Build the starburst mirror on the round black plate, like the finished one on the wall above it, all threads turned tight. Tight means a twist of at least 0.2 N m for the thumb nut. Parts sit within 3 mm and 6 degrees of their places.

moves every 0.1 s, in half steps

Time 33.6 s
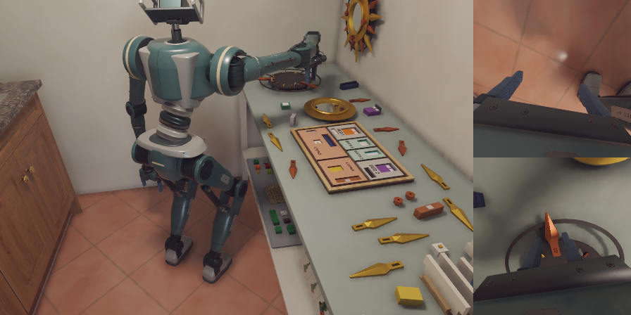C533 R589664672503600502426503433038e561610601 L368810645500600500588500452110e369680642

R484446466500508502500
R471464440500514502500
R459484416500518502500
R451494402500522502500
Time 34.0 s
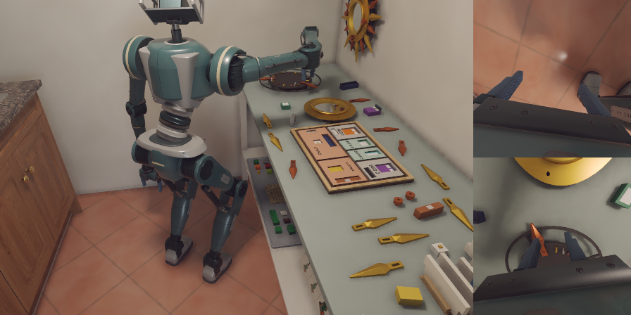C533 R582658659503600502419503441047e567606587 L368810645500600500588500452110e369680642

R447502394498524502500
R445502393498524504500e517498392
R445502393498524504500
R445500393498524504500
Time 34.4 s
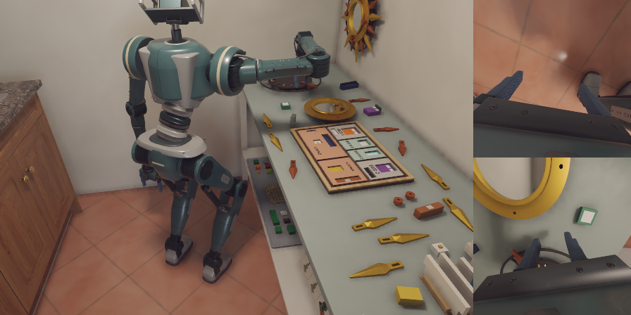C533 R571658637502600501410502456047e571606564 L368810645500600500588500452110e369680642

R445502393498526502500
R447502392498526502500
R447502392498524504500
R447502394498524504500
